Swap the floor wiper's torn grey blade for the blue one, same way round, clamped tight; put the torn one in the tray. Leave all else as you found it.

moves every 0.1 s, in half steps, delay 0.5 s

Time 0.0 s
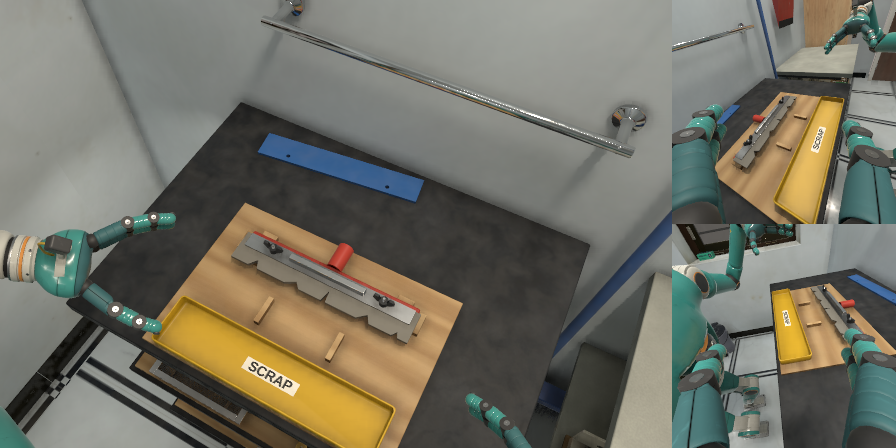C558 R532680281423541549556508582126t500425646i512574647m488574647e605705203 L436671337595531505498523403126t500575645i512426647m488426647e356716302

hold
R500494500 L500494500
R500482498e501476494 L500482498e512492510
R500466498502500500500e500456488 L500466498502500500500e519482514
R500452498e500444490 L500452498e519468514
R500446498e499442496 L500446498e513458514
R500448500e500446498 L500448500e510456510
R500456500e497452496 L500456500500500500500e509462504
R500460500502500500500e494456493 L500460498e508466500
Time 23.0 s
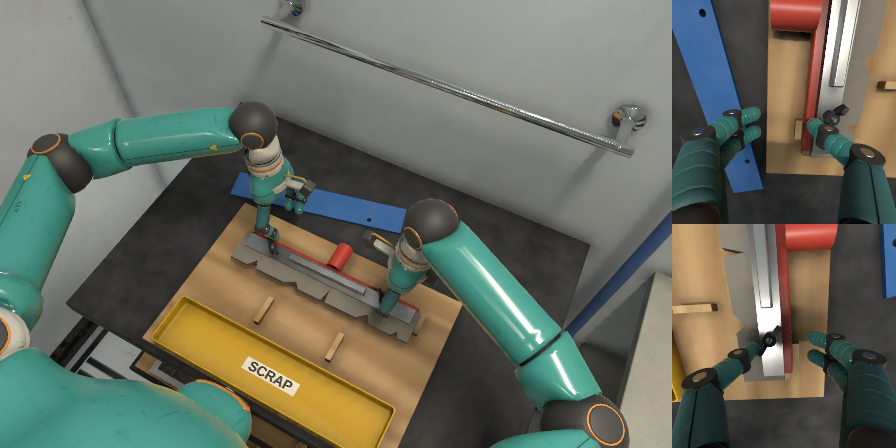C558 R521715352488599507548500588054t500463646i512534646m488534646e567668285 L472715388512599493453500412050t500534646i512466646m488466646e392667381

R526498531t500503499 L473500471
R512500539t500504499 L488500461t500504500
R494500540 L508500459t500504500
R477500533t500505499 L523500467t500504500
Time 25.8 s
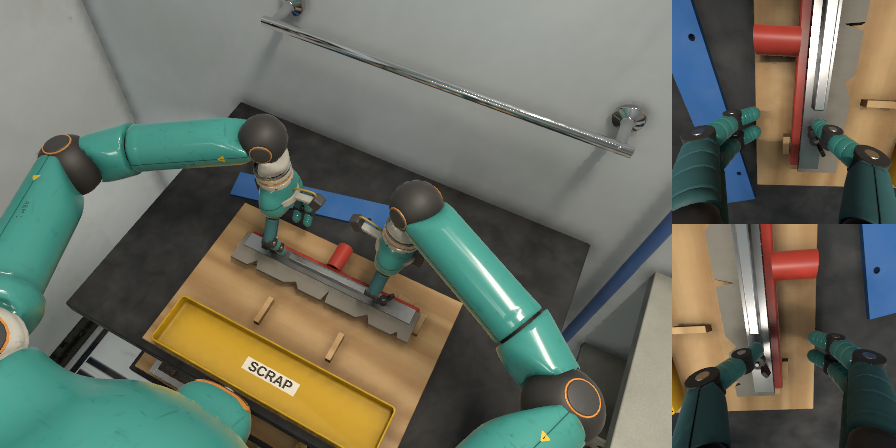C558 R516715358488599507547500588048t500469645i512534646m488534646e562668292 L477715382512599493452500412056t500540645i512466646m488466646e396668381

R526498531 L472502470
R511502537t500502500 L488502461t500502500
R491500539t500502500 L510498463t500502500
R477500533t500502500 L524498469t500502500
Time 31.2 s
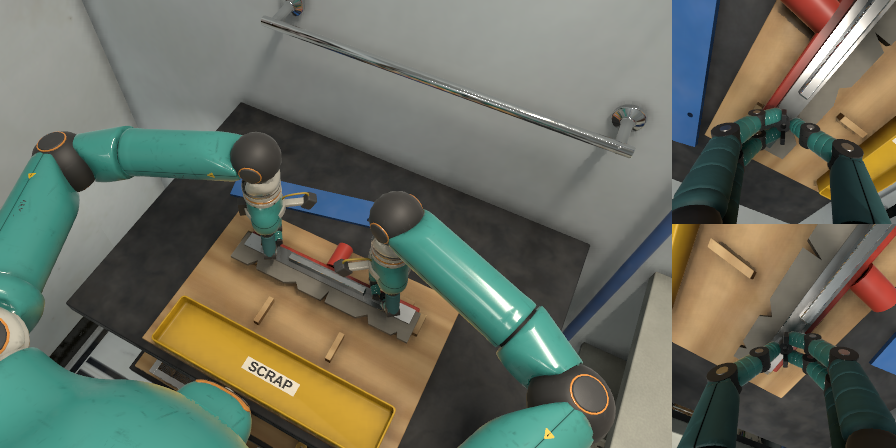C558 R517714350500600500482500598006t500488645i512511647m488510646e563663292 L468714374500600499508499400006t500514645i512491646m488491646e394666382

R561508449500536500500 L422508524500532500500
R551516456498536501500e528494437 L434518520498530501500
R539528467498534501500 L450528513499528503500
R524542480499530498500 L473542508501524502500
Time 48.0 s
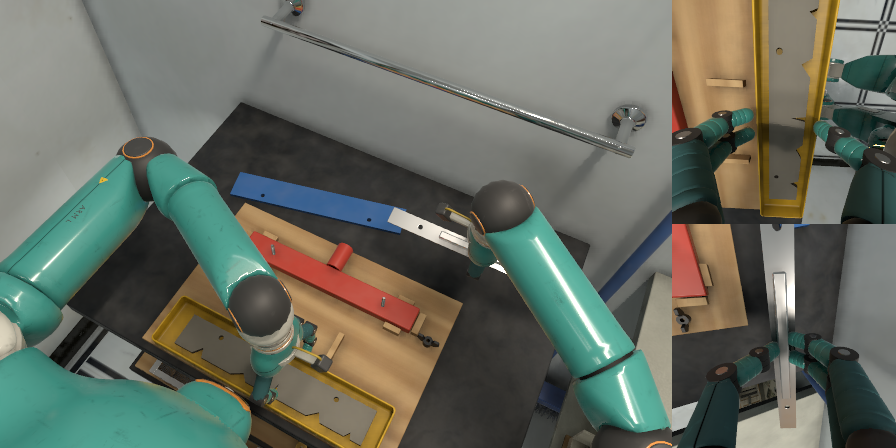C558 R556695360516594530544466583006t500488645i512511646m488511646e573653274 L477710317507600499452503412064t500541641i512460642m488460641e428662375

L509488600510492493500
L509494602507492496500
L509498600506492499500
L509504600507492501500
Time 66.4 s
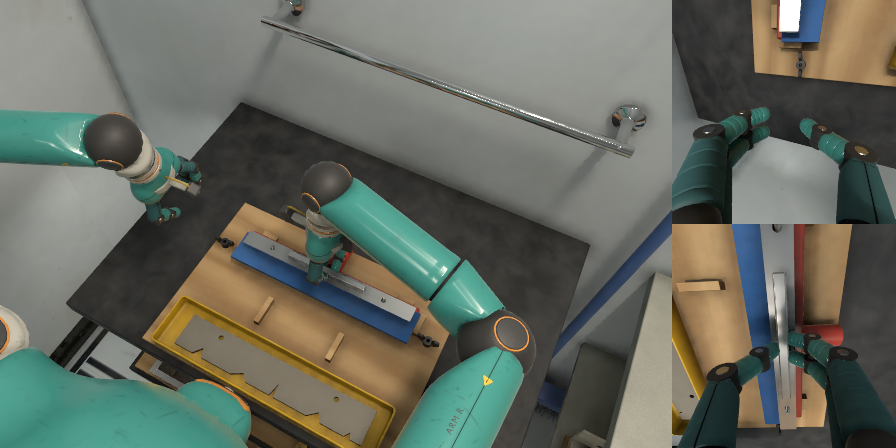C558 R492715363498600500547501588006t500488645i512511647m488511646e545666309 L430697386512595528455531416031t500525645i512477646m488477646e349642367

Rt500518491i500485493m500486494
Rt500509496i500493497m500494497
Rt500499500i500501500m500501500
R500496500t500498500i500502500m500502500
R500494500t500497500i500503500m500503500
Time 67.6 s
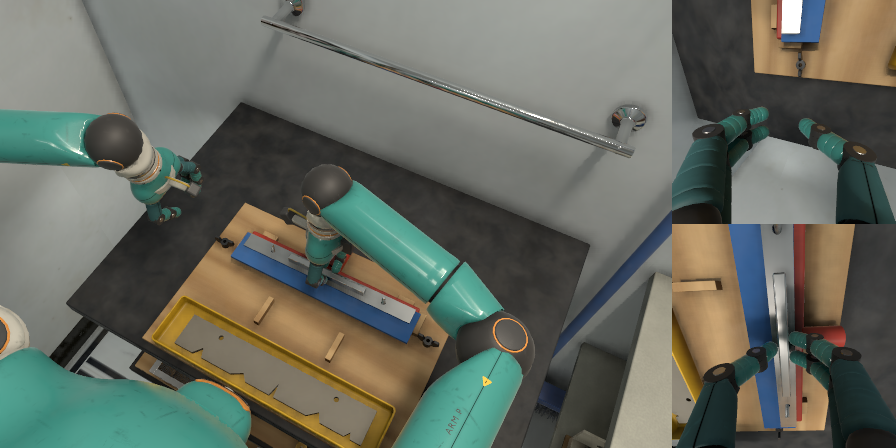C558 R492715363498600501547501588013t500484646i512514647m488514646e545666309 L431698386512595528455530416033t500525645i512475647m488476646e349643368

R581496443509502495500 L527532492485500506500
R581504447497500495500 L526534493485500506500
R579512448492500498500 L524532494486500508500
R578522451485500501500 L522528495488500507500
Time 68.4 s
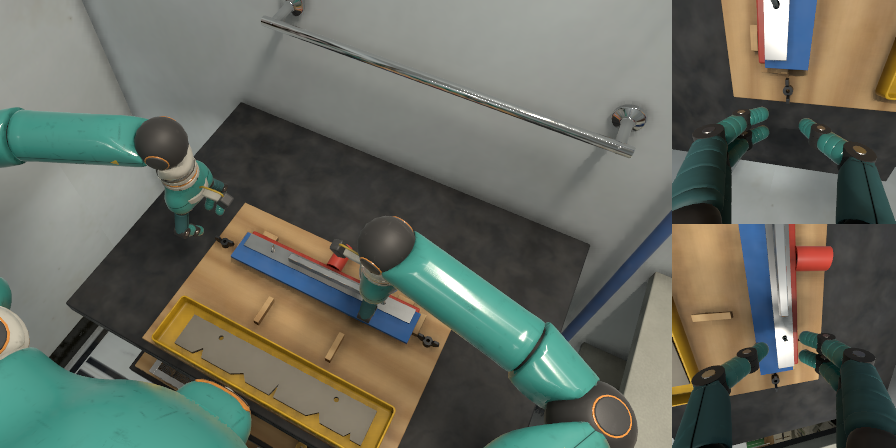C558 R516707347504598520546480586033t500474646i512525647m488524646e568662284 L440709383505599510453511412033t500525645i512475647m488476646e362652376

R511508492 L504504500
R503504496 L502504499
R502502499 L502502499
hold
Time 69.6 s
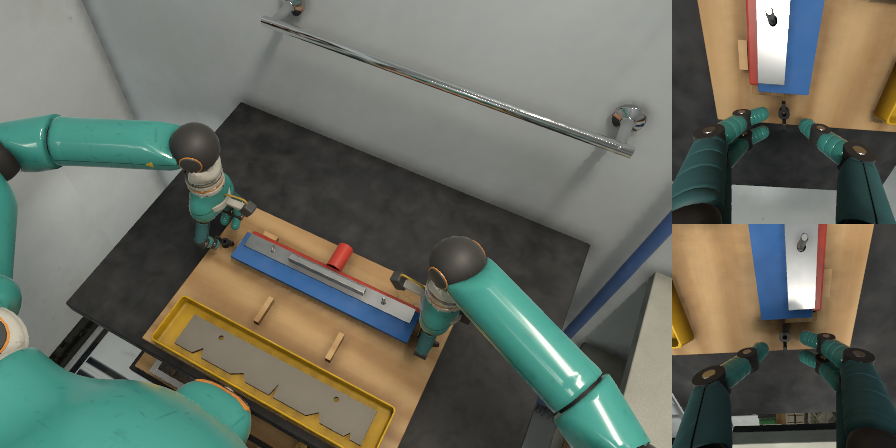C558 R535717334500600500548500588032t500475646i512524647m488524647e574662270 L445717381500600500457500410032t500525645i512476647m488476646e370657379

R500512500t500506500i500494500m500494500 L500512500t500495500i500506500m500504500
R500508500t500506500i500494500m500493500 L500508500t500495500i500506500m500504500
Rt500501499i500499499m500494499 L500504500t500495500i500506499m500504500
Rt500504499i500497499m500497499 Lt500495500i500506499m500504500
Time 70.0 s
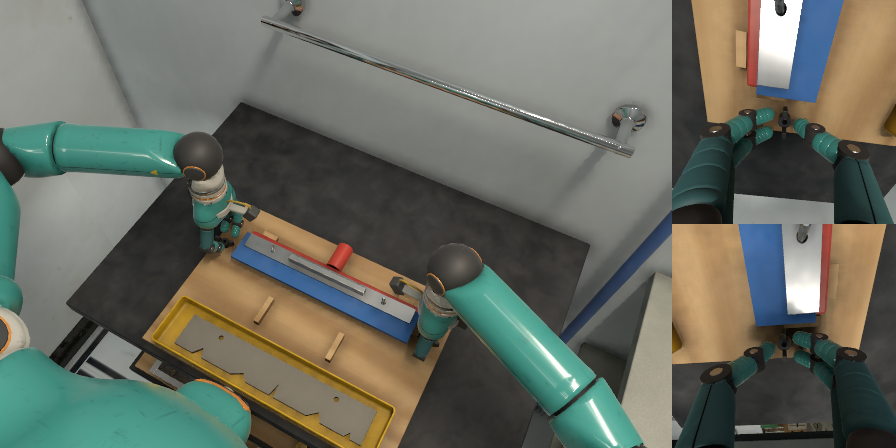C558 R535722335500600500549500587018t500482646i512517647m488517647e574665270 L445722381500600500462500408020t500519645i512482647m488481646e371660379

R500506500t500509496i500494497m500493497 Lt500501500i500506500m500499500
Rt500513494i500490496m500490496 Lt500497499i500502499m500502499
R500504500498502501500t500515493i500489495m500489495 Lt500492497i500505498m500506498
Lt500487494i500508496m500510496
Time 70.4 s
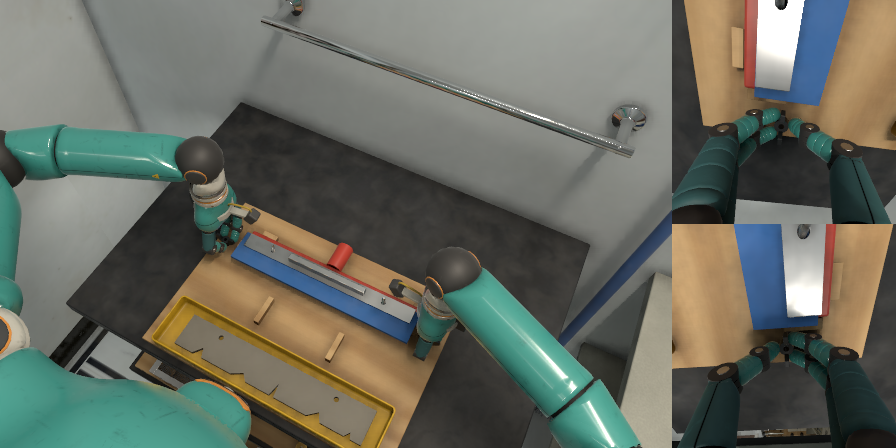C558 R535724335500600501549499587008t500487647i512512648m488513648e574666270 L445724382500600500462500408009t500513645i512488647m488485646e371661378

Ri500489496 Lt500486494i500509496m500510496
R499502498t500513494 Li500509496m500510496
R499492498 L500492500
R499480498500498500500 L500478500
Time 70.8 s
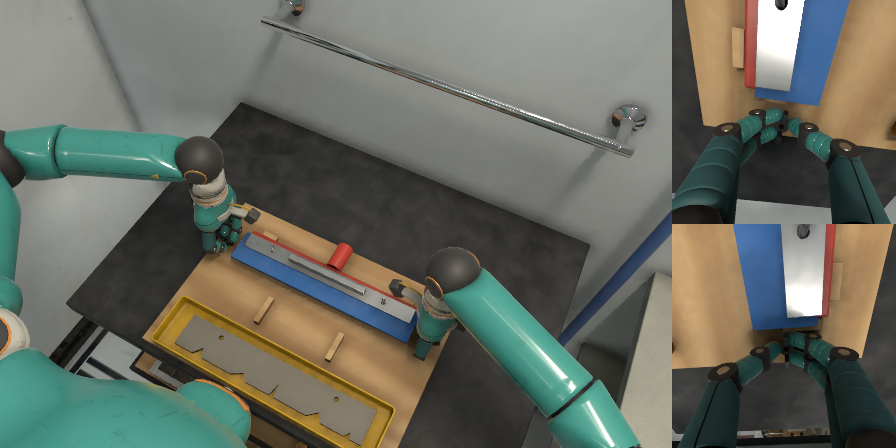C558 R536724335500600501549499587006t500488645i512511647m488511647e574666270 L445724382500600500462500408007t500513646i512490647m488485646e371661378

R500458500 L500456500500504500500t500490496i500507497m500509497
R498442501500498500500 L502440499t500492497i500506498m500508498e501466502
R490436510 L514436497500506500500e515466506
R477442521500498500500 L530444493498508501500
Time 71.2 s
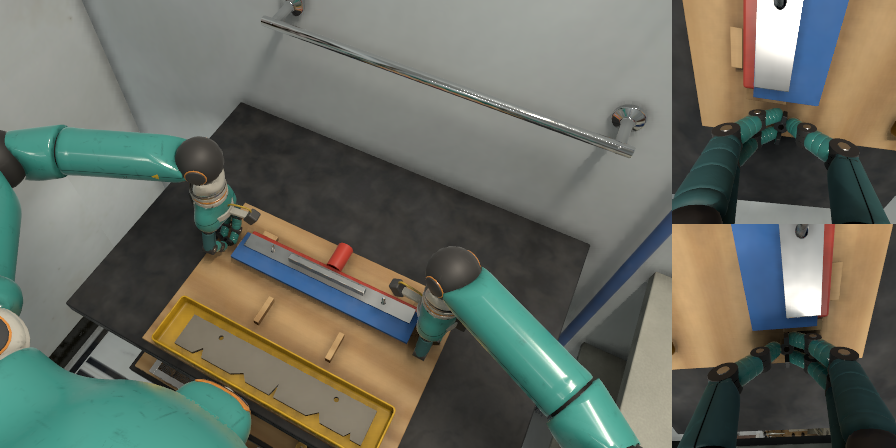C558 R535724335500600500550500587006t500489645i512511647m488511647e574666271 L445724381500600500462500408005t500510645i512491646m488486646e371661378

R460470535 L553470485498508501500t500491496m500508497
R450494545500498500500 L567494482500506500500
R450508543498496501500 L566508483500504500500
R459508534 L554508487500504500500
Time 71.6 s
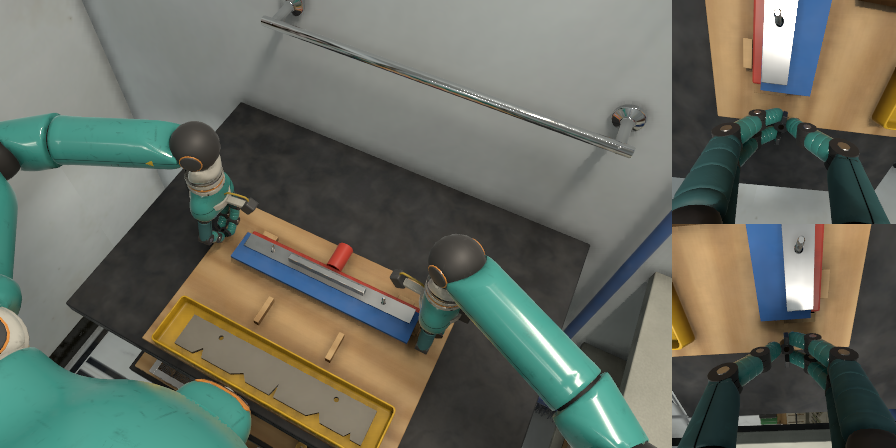C558 R535714335500600500549500587006t500489645i512511647m488511647e574662271 L445714381500600501460500409005t500511645i512491646m488486647e371657379

R475504520 L534504491
R488502511502500499500 L515502494
hold
L500502500
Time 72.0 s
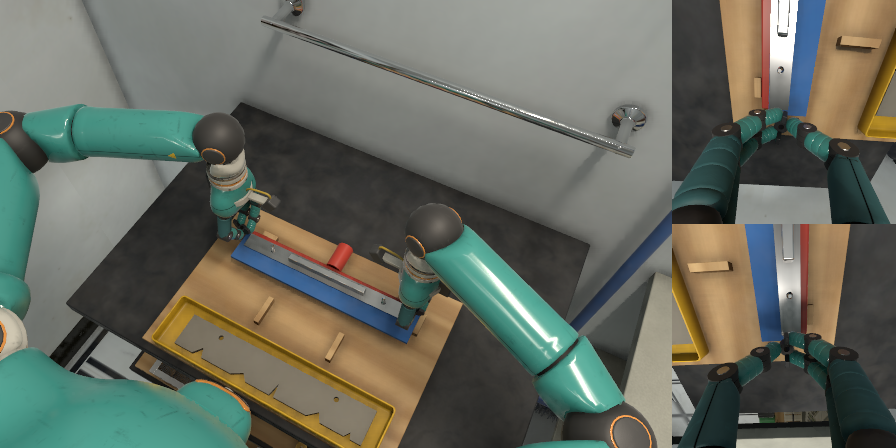C558 R526709343500600500547500588006t500489645i512511647m488511647e570661281 L457709378500600500455500411005t500511645i512491647m488486647e381655381

hold
hold
hold
R491502505 L511502494
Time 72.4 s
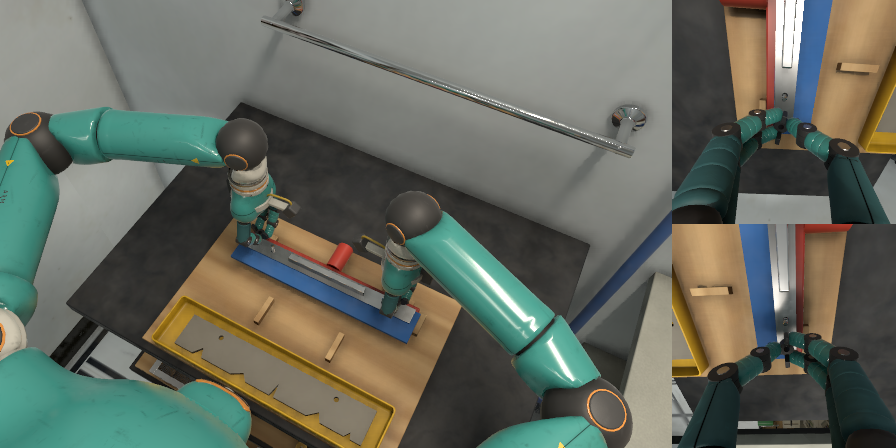C558 R521710347500600500546500589006t500489645i512511647m488511647e566662288 L463710377499600500454500411005t500511645i512491647m488486647e389657382

R481506510 L520504487
R477506512e485498519 L526506486
R479506511e489496517 L523506488
R488506507 L514506492
R495512503 L504510498
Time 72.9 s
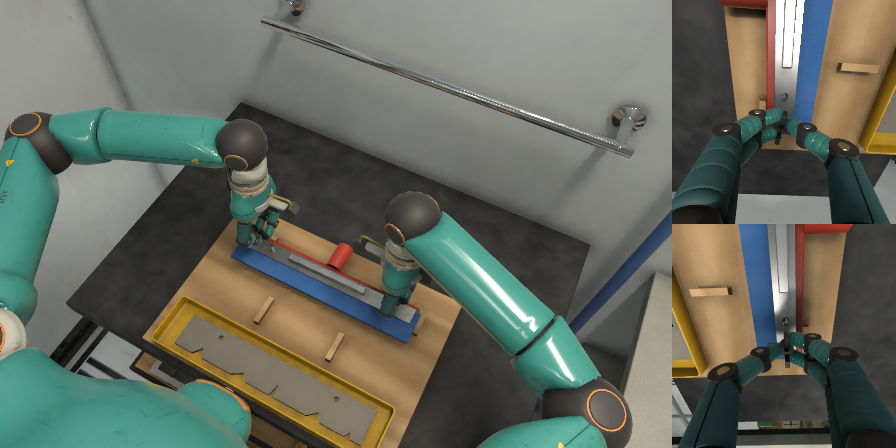C558 R521710347500600500546500589006t500489645i512511647m488511647e566662288 L463710377500600500454500411005t500511645i512491647m488486647e389657382

R498504501 L502506499
R498506496 L498506496
L499506498
R500506500
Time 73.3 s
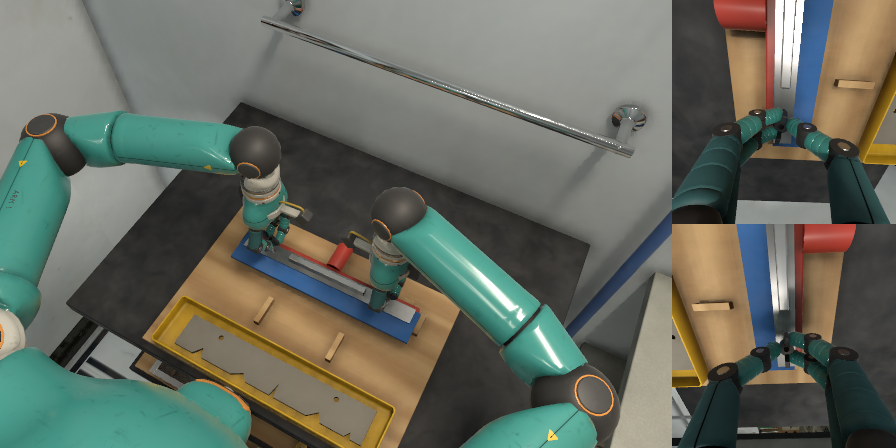C558 R517711349500600500546500589006t500489645i512511647m488511647e564662291 L468711374499600500454499411005t500511645i512491647m488486647e394658382

L501504502
hold
hold
hold
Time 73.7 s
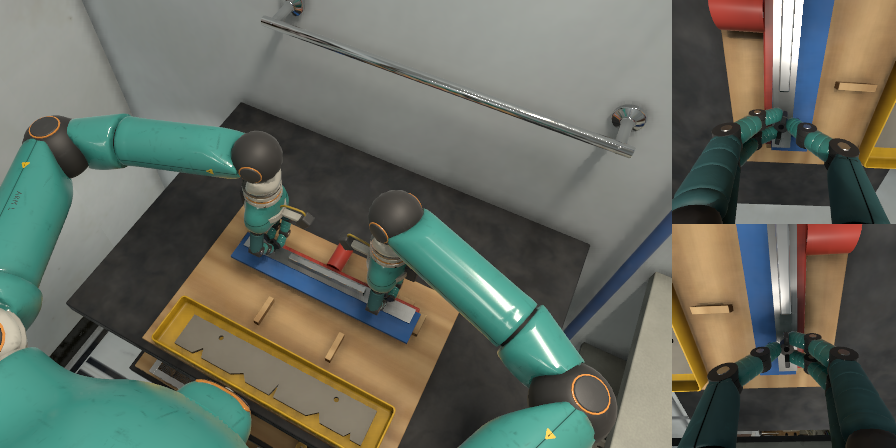C558 R516713349500600500546500589006t500489645i512511647m488511647e563663292 L468713373500600500453500411005t500511645i512491647m488486647e395659382

R500506500 L500504500
R500510500 L500510500
R500512500 L500514500
R501512502 L501512502
hold
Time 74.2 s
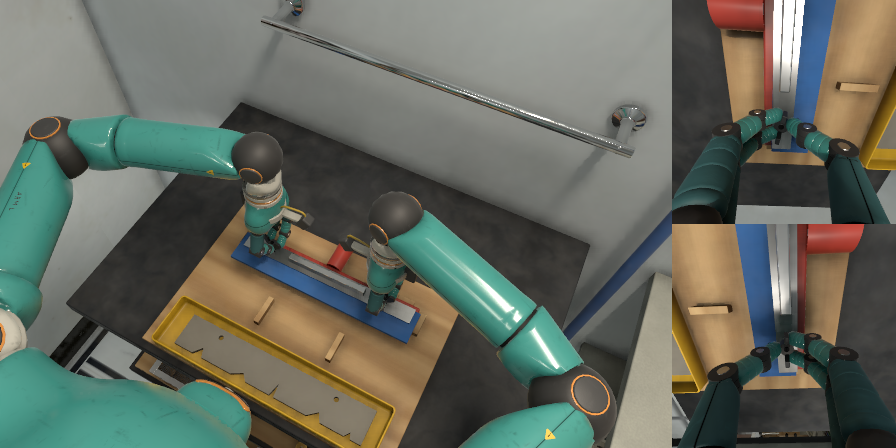C558 R516713349500600500546500589006t500489645i512511647m488511647e563663292 L468713374500600500454500411005t500511645i512491647m488486647e395659382

L500502500
R500500500 L500500500i500505498m500509497
Lm500509496
Rt500510496i500491496m500492497 Lt500493497i500504498m500507497
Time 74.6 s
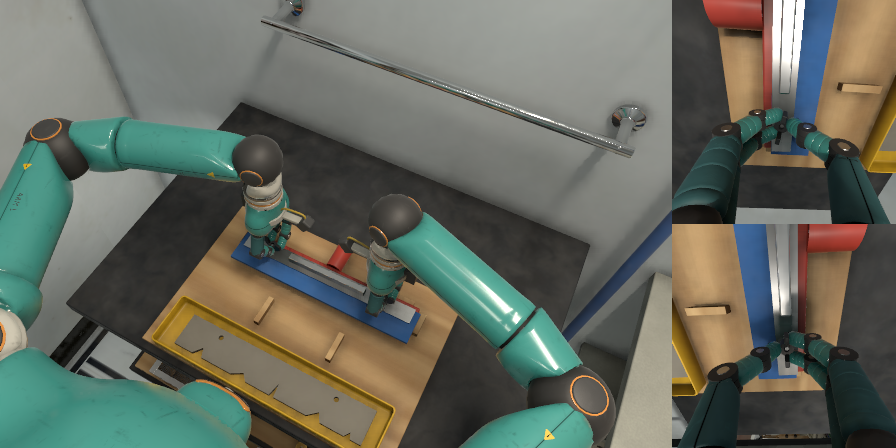C558 R516715349500600500546500589006t500489645i512511647m488511647e563664292 L468715373500600500454499411005t500511645i512491647m488486647e395660382

Rt500503499i500497499m500497499 Lt500498499i500501499m500502499
R500498500t500499500i500501500m500501500 L500498500t500501500i500499500m500499500
R500496500t500498500i500502500m500502500 L500496500t500502500i500498500m500498500
R500494500t500497500i500503500m500503500 L500492500t500503500i500497500m500497500
R500486500501500502500t500496500i500504500m500504500 L500486500498500496500t500504500i500495500m500496500
R500478500502500504500t500488500i500512500m500512500 L500482500497500495500t500512500i500486500m500488500
R502476499502500504500t500481500i500519500m500519500 L498482501497500495500t500519500i500479500m500481500
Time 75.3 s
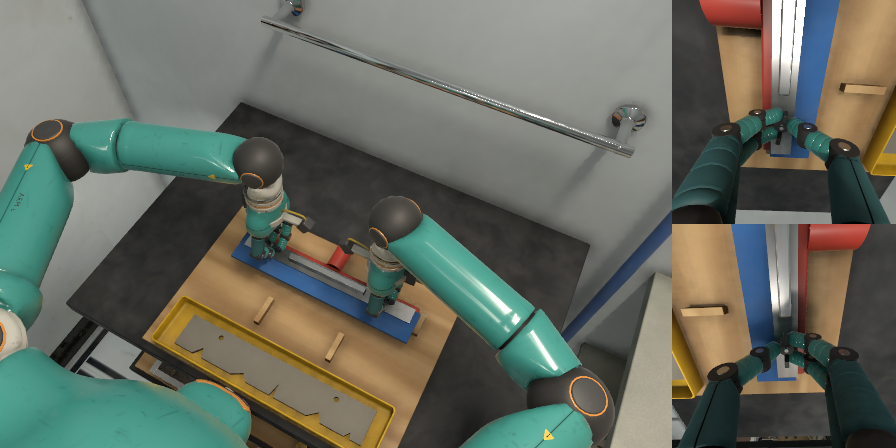C558 R517716349500600500546500589007t500488646i512511647m488511647e563665291 L468716374500600500453500411006t500512646i512491646m488486646e395661382

R504478503502500504500t500483500i500518500m500518500 L498482501497500495500t500518500i500481500m500484500
R510484510503500505500 L498484505496500493500m500491500
R519490522504500507500 L498486513496500493500m500497500
R529498532503500510500 L496492522495500491500
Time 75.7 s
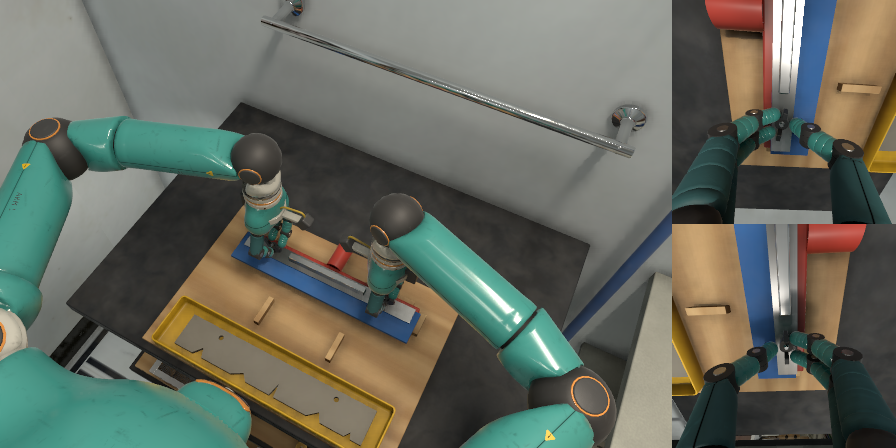C558 R516714349499600501546500589014t500484646i512515647m488515647e564664291 L468714374501600499454500411014t500516646i512487647m488482647e394660382

R535502540504500512500 L495498528495500491500
R533504537505500509500 L494506526496500493500
R527504529506500506500 L496512518497500495500
R514510517 L499516510
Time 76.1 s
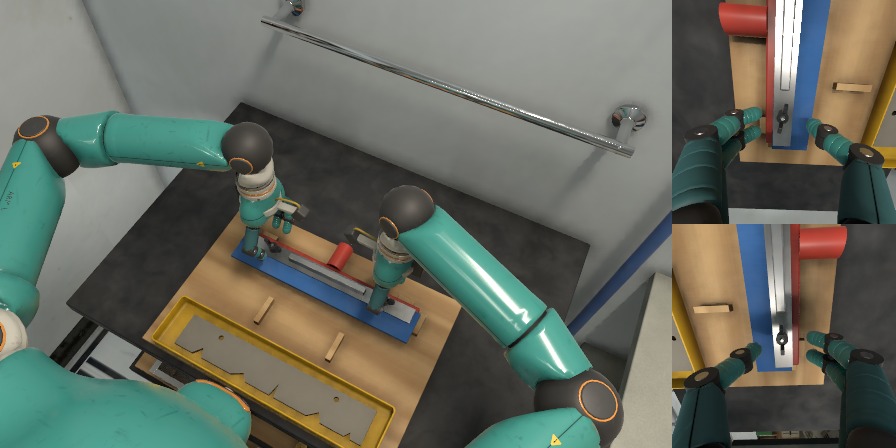C558 R518709351496600503546500589051t500466646i512533647m488533647e565662290 L468710374506600497453500412051t500534646i512467647m488466647e391659382

R506518506 L501516502
R500522500500500500500 L502518499
R501522497 L499518503
R500514484 L498510517
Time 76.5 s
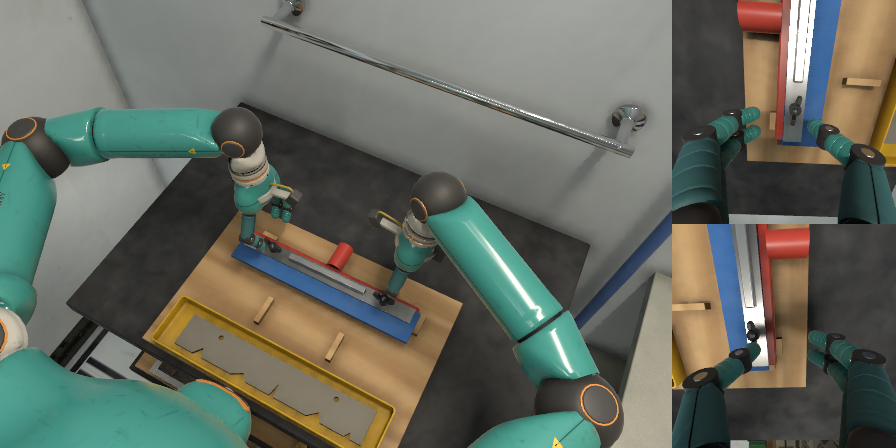C558 R525710359489599505546500589053t500465646i512535647m488535647e565663290 L467710379511599494453500412052t500535646i512466647m488466647e387659382

R498504467 L502504533
R489500463 L513500536
R474502469t500497500 L527500529
R463500486 L537500514
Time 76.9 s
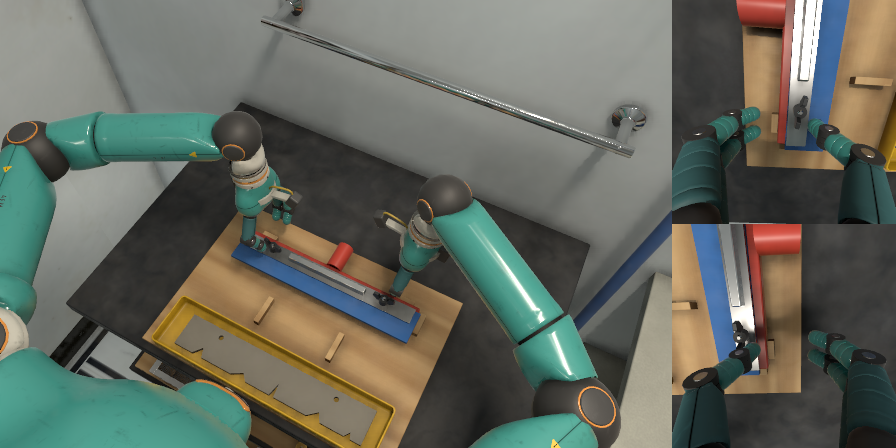C558 R526714360488599506546500589053t500465646i512535647m488535647e565665289 L467714380512599493453500412052t500535646i512466647m488466647e386661382

R458500502 L540500499t500497499
R465500519t500497500 L535500481
R476500531 L525500466t500498499
R494500540t500499500e479492529 L507500458
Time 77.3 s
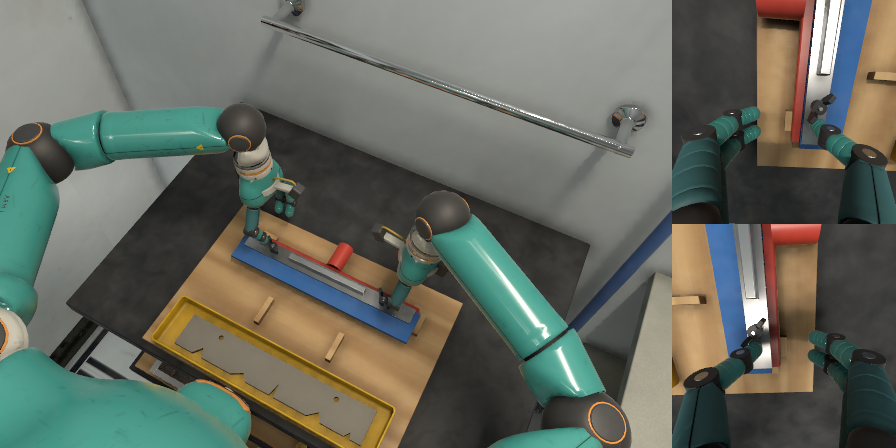C558 R524715354488599507546500589051t500467646i512535647m488535647e567666285 L469715386512599493453499412054t500538646i512466647m488466647e387662382

R510500540 L490500460
R526500531t500502500 L473502471t500502501
R536502517 L462504484t500503501
R540500499t500504500 L460502501t500504501
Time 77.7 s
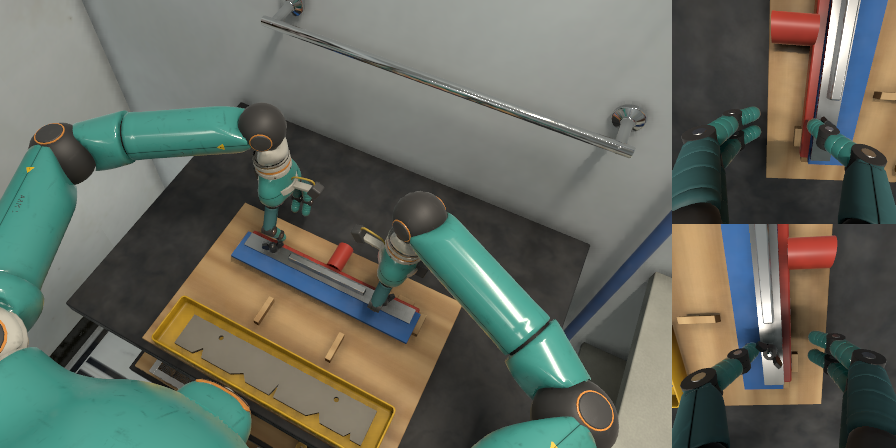C558 R517715355488599506546500589054t500463646i512535647m488535647e565667289 L476715385512599493453500412051t500534645i512466647m488466647e395662382

R538500482t500505500 L464500517t500504501
R528502467 L476500531
R511502458t500502500 L490500540
R490502460 L510500540
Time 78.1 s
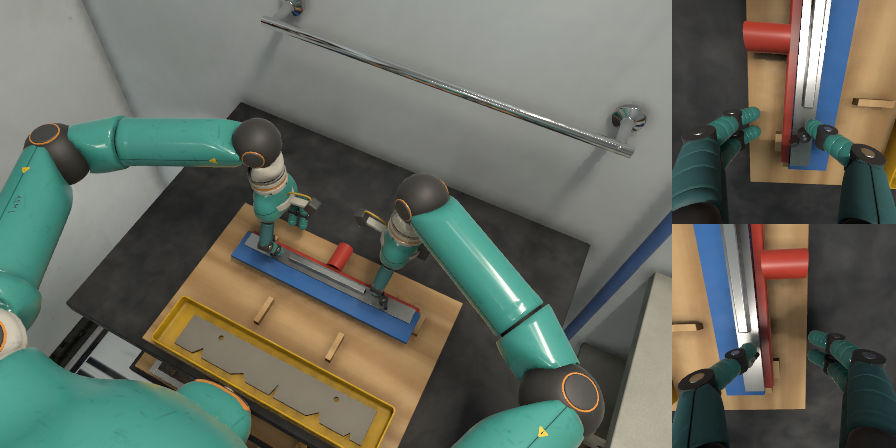C558 R520715362487599506546500589057t500461646i512535647m488535647e562666293 L474715378512599493453500412049t500532645i512466647m488466647e393662382

R476500468t500498500 L524498532t500498500
R465500482 L536500517t500497500
R459500500t500496500 L539500501t500496500
R462500518t500496500 L538500482t500495499
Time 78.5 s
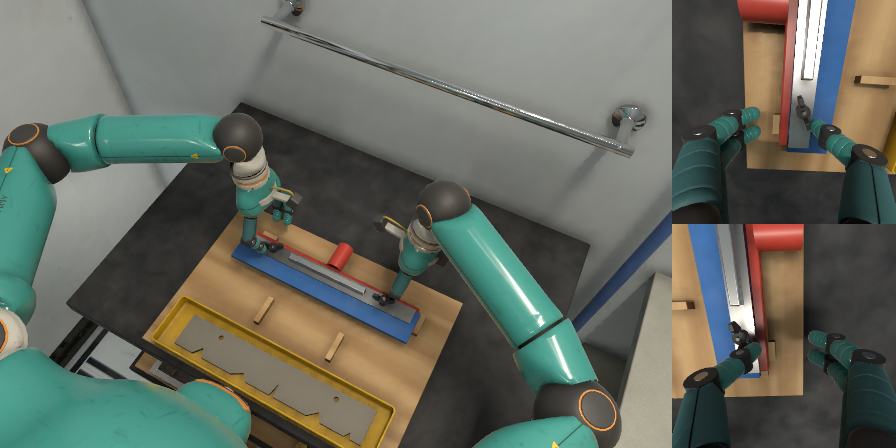C558 R526715358488599507546500589051t500467646i512535647m488535647e565666288 L467715382512599493453499411055t500538646i512466647m488466647e386662382

R472500529t500496500 L529500470
R485500522 L517500477
L506500490
hold
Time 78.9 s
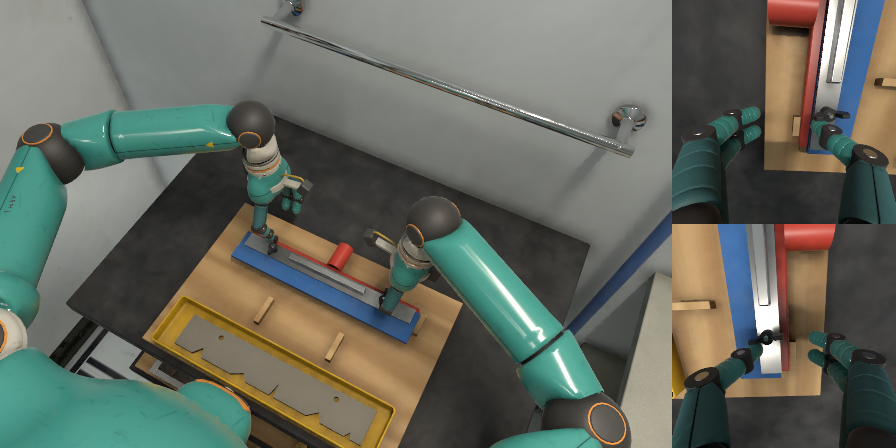C558 R521715353488599507546500589050t500468645i512535647m488535647e567666285 L473715387512599493453499412055t500539646i512466647m488466647e391662382

Lt500502501
Rt500502500 Lt500503501
R504500512t500503500 L496500488
R508500527 L492502473t500504500
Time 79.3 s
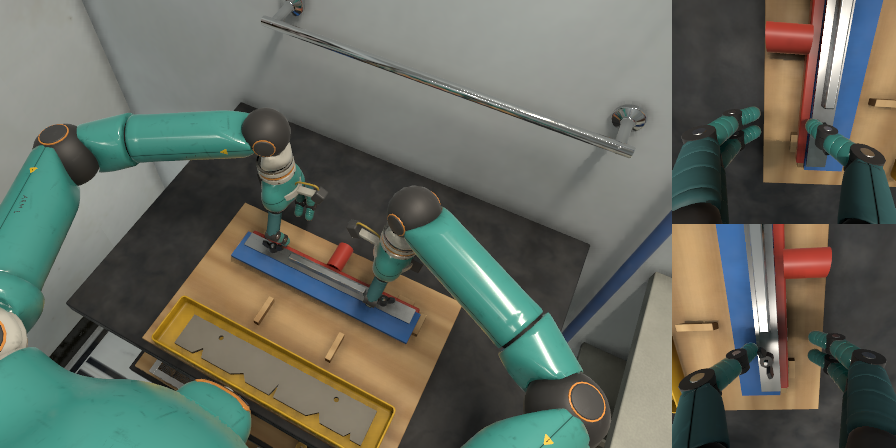C558 R516715357488599506546500589055t500462645i512535647m488535647e563667291 L477715384512599493453500412050t500533645i512466647m488466647e396663382

R520500532t500504500 L480502468e478494501
R532500526 L468502474t500505500
R537500510t500505500 L461500491
R539500492 L462500509
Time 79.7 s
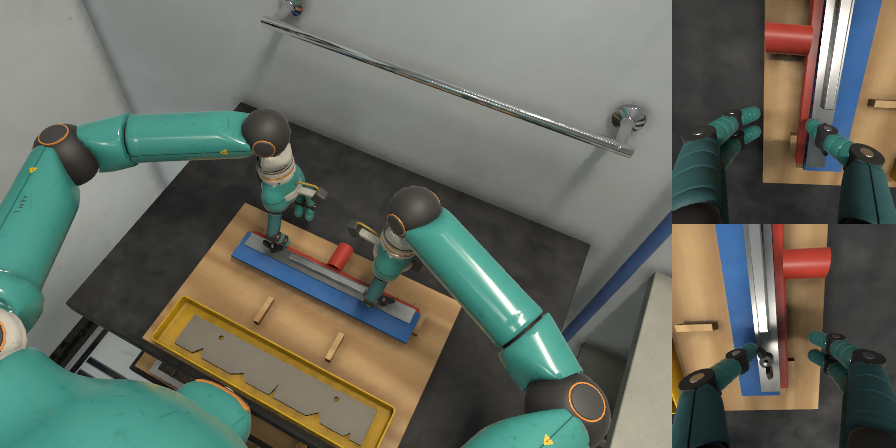C558 R516715357488599506546500589056t500462645i512535647m488535647e563667291 L477715383512599493453500412050t500533645i512466647m488466647e396663382

R532500476 L469500526
R520502462e525494466 L481500537
R502502458 L499500539t500499500
R484502461t500498500 L515500537t500498500
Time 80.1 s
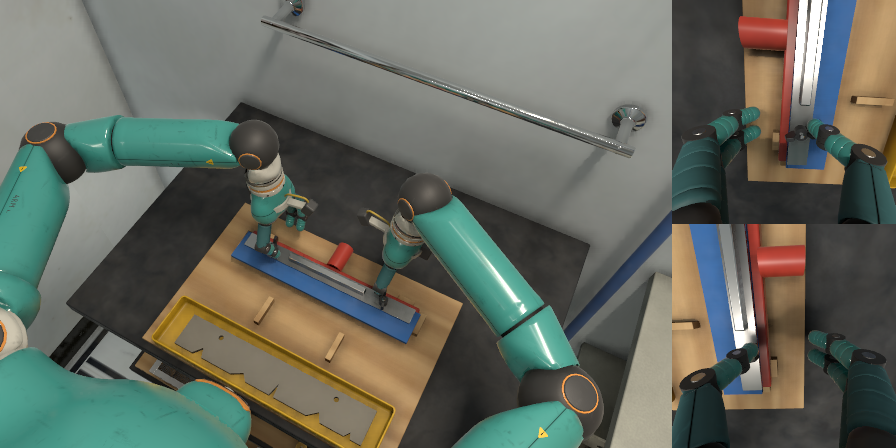C558 R521715363487599506546500589055t500463646i512535647m488535647e562667293 L473715377512599493453500412052t500536645i512466647m488466647e392662382

R471500475t500497500 L530500527t500496500
R460502490t500496500 L540500510t500495500
R459502508t500495500 L539500493t500494500
R465500523t500495500 L535500477
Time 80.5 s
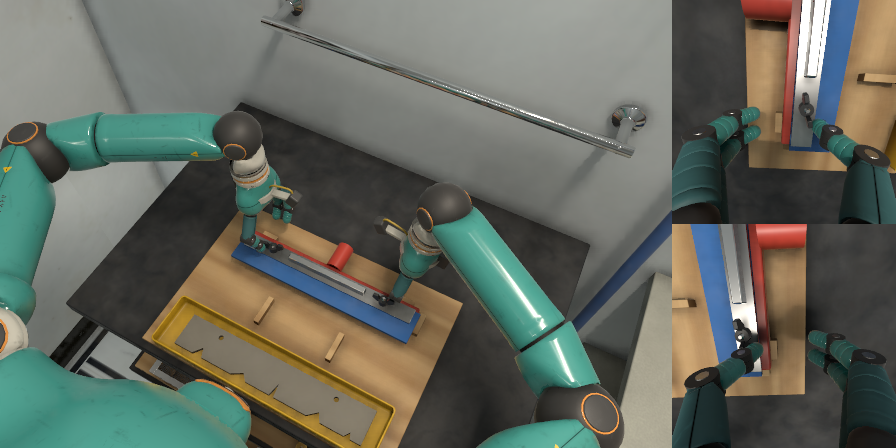C558 R526715357488599507547500589049t500468645i512535647m488535647e566666288 L467715383512599493454499411056t500540646i512466647m488466647e386661382

R481498536 L521500464t500497500
R497500540t500499500 L504500457
R515500535 L486502462t500501500
R529500528t500502500 L471502472t500503500
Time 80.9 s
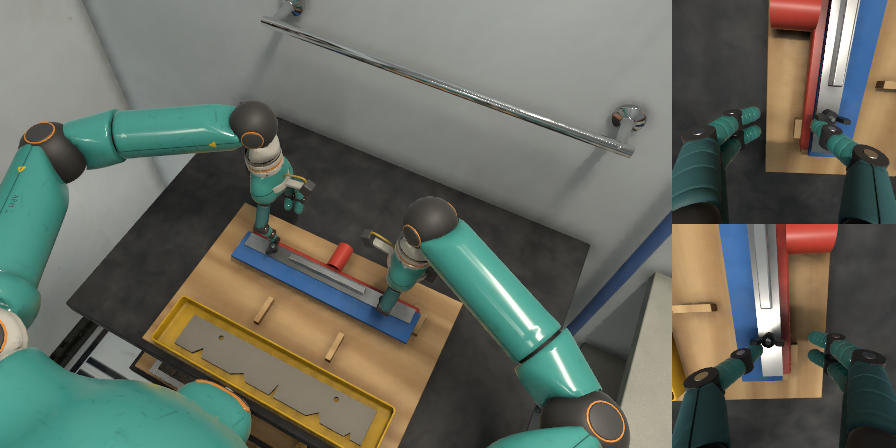C558 R520715353488599507546500589051t500467645i512535647m488535647e567667286 L473715387512599493453499412054t500538646i512466647m488466647e392662382

R539500513t500504500 L462502489t500505500
R541500496t500505500 L457502505t500505500
R536502478t500505500 L464502522500500500500t500505500
R523502463t500503500 L479500536
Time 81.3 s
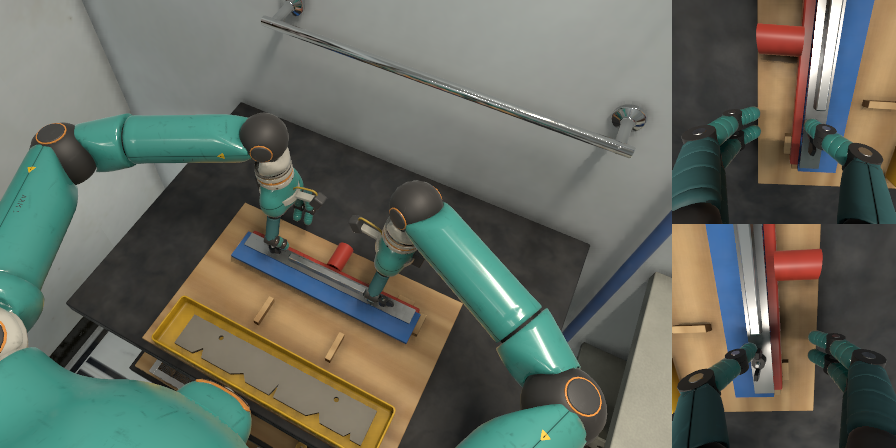C558 R517715360487599506546500589057t500461645i512535647m488535647e562667292 L477715380512599493453500412048t500531645i512466647m488466647e396662382

R505502459 L497500540
R488502461 L514500538
R471502472t500498501e506496490 L529500528t500498500
R463502486t500497501 L537500514t500496500
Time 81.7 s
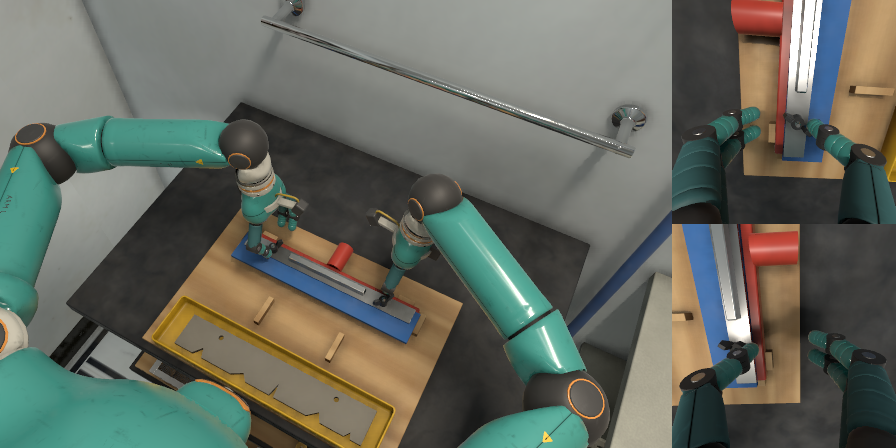C558 R524715362488599507547500589053t500464645i512535647m488535647e563667292 L469715379512599493454500411052t500535645i512466647m488466647e388662382

R459500504t500496501 L539498497
R463500520t500496500 L536500478t500495500
R477498533t500496500 L524500464
R495500541 L507502458t500499500
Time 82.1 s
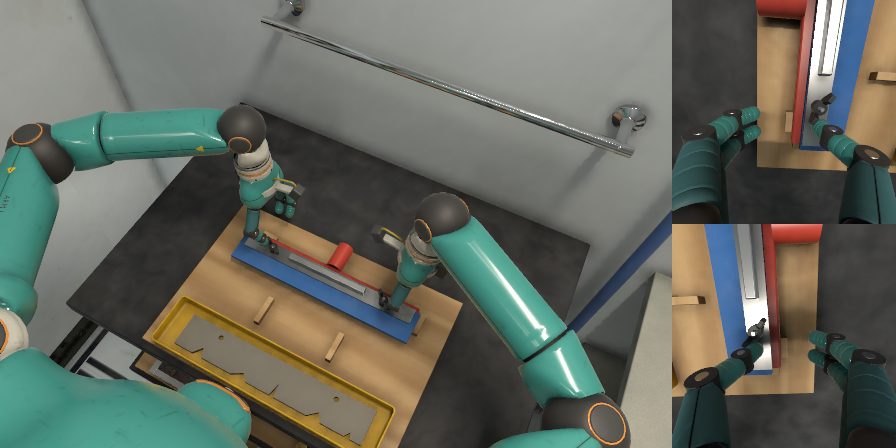C558 R524715354488599507546500589049t500468645i512535647m488535647e567667285 L469715386512599493454500411056t500540645i512466647m488466647e387662382

R512500539 L488502461
R526500531t500502499 L472502470t500502501
R535500515t500504499 L463500486t500504501
R540500499t500505499 L458502502
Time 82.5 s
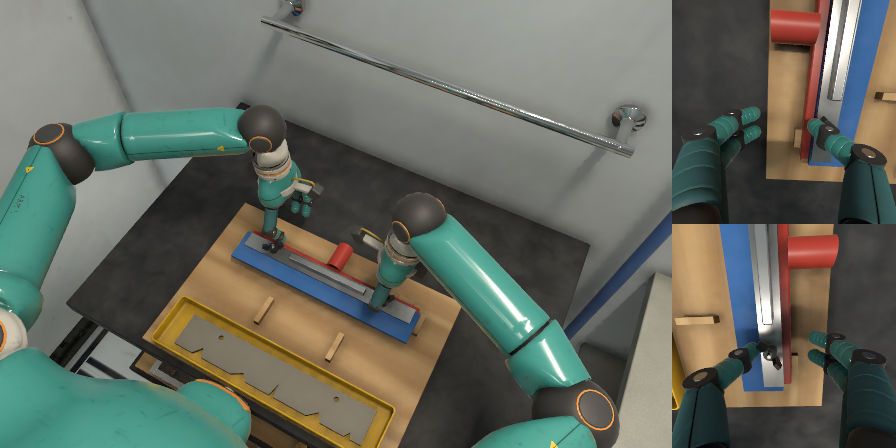C558 R517716355488599506546500589054t500464646i512535647m488535647e565667289 L476715385512599494453500412051t500534645i512466647m488466647e395662382

R537500480t500505500 L465502519t500504500
R527502465t500504500 L477500533t500503500
R509502459 L494500540
R492502459t500499500 L510500540
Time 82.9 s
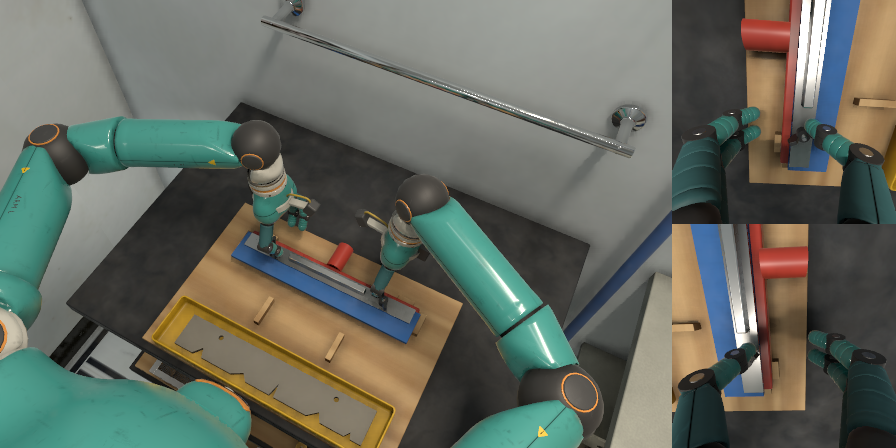C558 R520716363487599506546500589057t500460646i512535647m488535647e562667293 L473715378512599494453500412049t500532645i512466647m488466647e393663382

R485500472t500497500 L515500528t500498500
R491502487 L509500513t500496499
Rt500494501
L501498502t500495499
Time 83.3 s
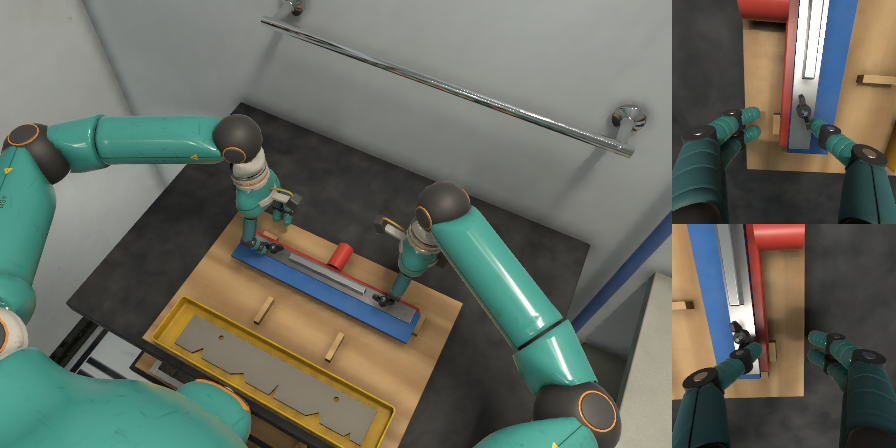C558 R526716358488599507547500589050t500468645i512535647m488535647e565666288 L467716382512599493453500411055t500538646i512466647m488466647e386662382

R497500499t500493501 Lt500495499
R498498501t500502501i500495500m500495500 L500496500t500499500i500504500m500504500
R502484508t500504501 L496484493i500505500m500505500
R505472513500496500500t500505500i500494500m500495500 L492472486500494500500t500501500i500505500m500505500
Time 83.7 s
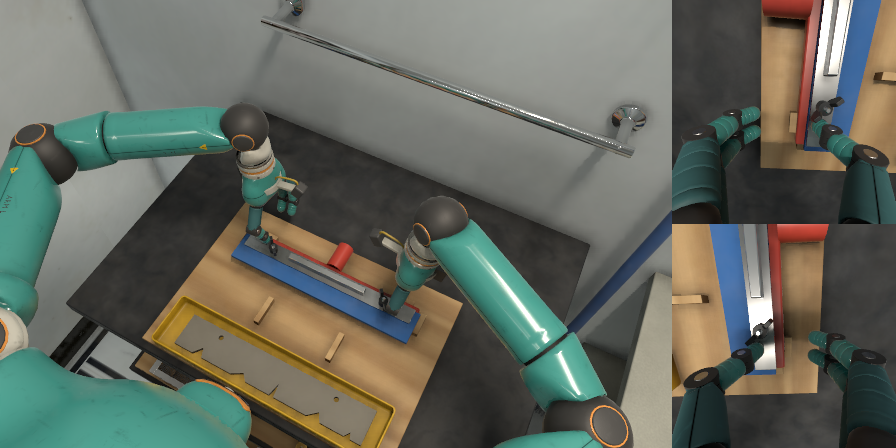C558 R524716353488599507546500589049t500469645i512535647m488535647e568667284 L469716387512599493453500412056t500539646i512466647m488466647e388662382

R500474509502470499500t500506500i500494500m500494500 L494474485498470501500i500505500m500505500
R494482501503442496500i500494500m500494500 L499482485497442504500t500501500i500505500m500505500
R491490496504424495500t500503499i500498499m500498499e497486511 L500490487496424505500t500497500i500501500m500501500e501486502
R490494494504416495500t500507498i500495498m500495498 L501494486496414505500t500492499i500504499m500504499
